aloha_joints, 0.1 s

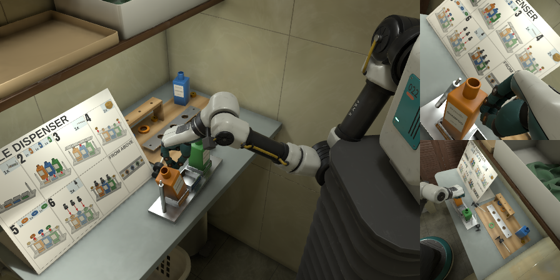R joints 11 -3 110 -11 -77 10, 501 -246 132, 13 -3 -99, 97 -21 13, 0, tips 16 40 124, 22 49 124, 6 49 125, -10 42 60, -21 40 55. Torso joints 449. Base. Camera 466 482 808, -7 -77 -63, -100 9 0
[0.193, -0.046, 1.922, -0.194, -1.347, 0.173, 0.00, 0.016, 0.040, 0.124, 0.022, 0.049, 0.124, 0.006, 0.049, 0.125, -0.010, 0.042, 0.060, -0.021, 0.040, 0.055, 0.449, 0.000, 0.000, 0.000]

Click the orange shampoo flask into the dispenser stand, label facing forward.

[0.184, -0.049, 1.901, -0.188, -1.321, 0.175, 0.00, 0.015, 0.041, 0.123, 0.023, 0.052, 0.125, 0.006, 0.049, 0.125, -0.010, 0.041, 0.061, -0.022, 0.040, 0.055, 0.449, 0.000, 0.000, 0.000]
